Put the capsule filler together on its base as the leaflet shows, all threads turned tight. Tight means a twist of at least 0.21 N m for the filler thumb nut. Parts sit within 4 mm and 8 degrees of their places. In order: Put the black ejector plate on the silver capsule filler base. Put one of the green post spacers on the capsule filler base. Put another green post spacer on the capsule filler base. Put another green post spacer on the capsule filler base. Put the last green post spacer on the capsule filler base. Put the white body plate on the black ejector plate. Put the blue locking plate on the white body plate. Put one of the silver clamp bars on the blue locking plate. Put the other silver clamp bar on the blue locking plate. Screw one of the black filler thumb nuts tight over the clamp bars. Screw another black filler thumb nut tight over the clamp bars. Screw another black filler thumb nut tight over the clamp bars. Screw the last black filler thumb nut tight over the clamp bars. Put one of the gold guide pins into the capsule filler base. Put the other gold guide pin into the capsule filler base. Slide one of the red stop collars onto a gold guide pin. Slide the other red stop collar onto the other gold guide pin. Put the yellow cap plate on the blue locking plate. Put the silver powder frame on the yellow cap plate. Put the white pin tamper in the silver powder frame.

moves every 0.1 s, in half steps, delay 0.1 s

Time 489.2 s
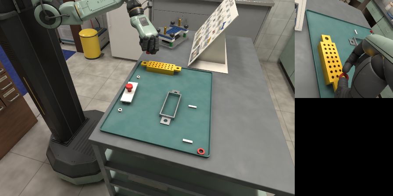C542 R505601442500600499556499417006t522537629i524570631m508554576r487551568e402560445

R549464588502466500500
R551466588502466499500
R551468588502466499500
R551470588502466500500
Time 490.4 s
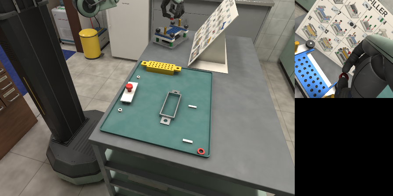C542 R538583502500600499598500479006t522537629i524570631m508554576r487552568e437554464

R553496589502466499500
R548498582502470499500
R540500571502474499500
R528508554502480499500
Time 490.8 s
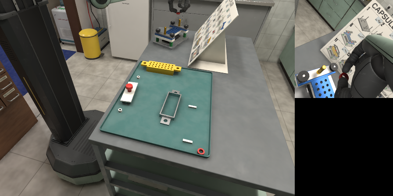C542 R549582521500600500600500504006t522537629i524570631m508554576r487552568e448548472

R519516533503486497500
R511516515
R503508503502498499500
hold
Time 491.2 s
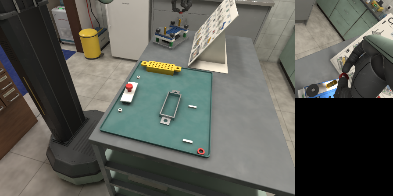C542 R554585530501600500599499516006t522537629i524570631m508554576r487552568e452544475

hold
hold
R500502500
R500510500e502510500
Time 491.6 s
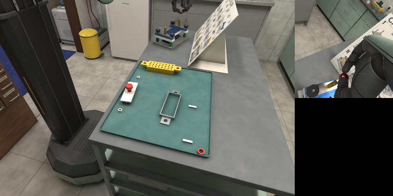C542 R554585530501600501599499516006t522537629i524570631m508554576r487552568e452544475

R500524500e502524500
R500532500e502532500
R500526500e502528500
R500512500e502514500
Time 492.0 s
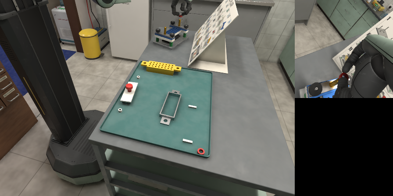C542 R554590530501600501599499516006t522537629i524570631m508554576r487552568e452549475

hold
hold
hold
hold
R500504498501500504500
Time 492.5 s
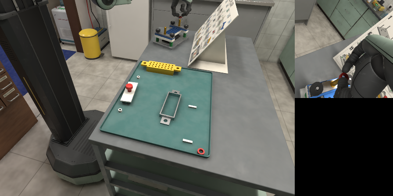C542 R554591530501600501599499516006t522537629i524570631m508554576r487552568e452551475

R500506498502500507500
R500508498503500505500
R500508498
R500508500
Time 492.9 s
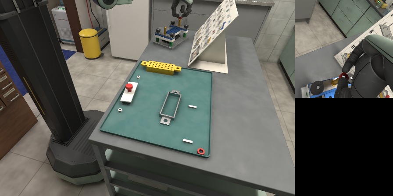C542 R554592530498600502599502516006t522537629i524570631m508554576r487552568e453550475

R500508500
R498508500
R498508500
R500506500
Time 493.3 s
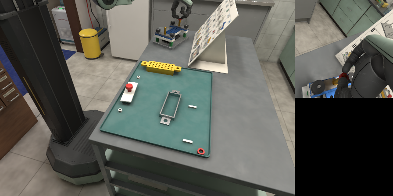C542 R554594530498600502599502516006t522537629i524570631m508554576r487552568e453550475

hold
hold
hold
R500510500
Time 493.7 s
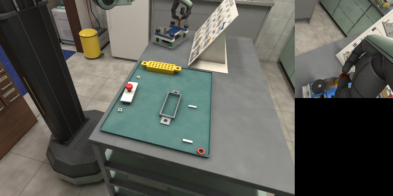C542 R554595530498600502599502516006t522537629i524570631m508554576r487552568e453550475

R500520500
R500528500
R500530500
R498524500
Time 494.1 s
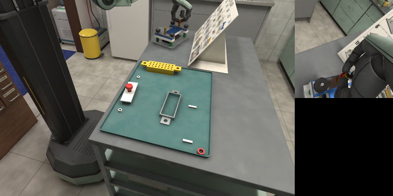C542 R554600530498600502599502516006t522537629i524570631m508554576r487552568e453550475

R498516500
R500508500
hold
hold
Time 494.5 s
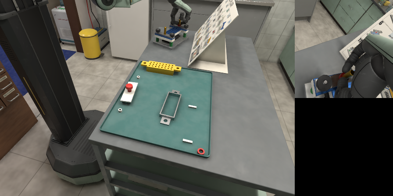C542 R554603530498600502599502516006t522537629i524570631m508554576r487552568e452551474

hold
Rt501506498i501494497
Rt500502499i500498499
Rt500499500i500501500
R498498500
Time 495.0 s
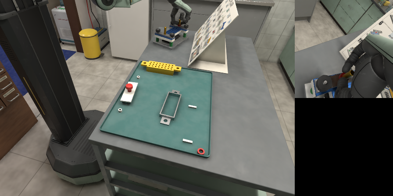C542 R554603530498600502599502516006t522537629i524570631m508554576r487552568e452551474

Rt500498500i500502500
R500500500t500497500i499505500m500499504r500499503
Rt500495500i499508499m500498508r500499506
Rt501493500i499510499m500498509r500499506
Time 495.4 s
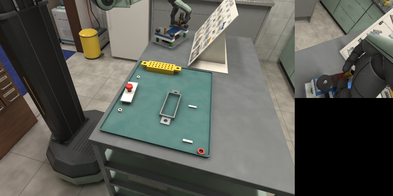C542 R553603530498600502599502516010t522534629i524573631m508554578r487551569e452551474

Rt500491499i499511499m500497506r500499506
Rt500490502i499511500m500500506r500498505
Rt496489509i498511504r500498505
Rt496489514i497510509
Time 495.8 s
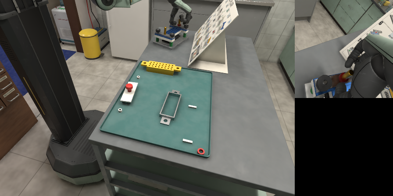C542 R554603530498600503599502516027t522523630i522587631m508551587r487549577e452551474

Rt498490516i498507513m500501502
Rt502490511i498510515r500500501
Rt503491506i500509510
Rt499492502i500507505
